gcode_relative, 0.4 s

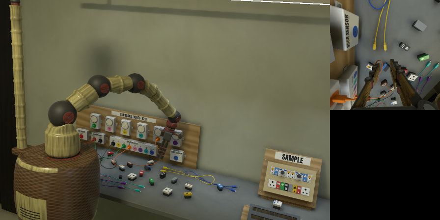R 698 -264 124, -7 24 -97, -96 -26 1, 33. Base. Camera -1093 -902 968, 91 32 -27, 35 -93 8

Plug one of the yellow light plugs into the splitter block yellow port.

G91 G1 X3.4 Y-38.0 Z-31.7
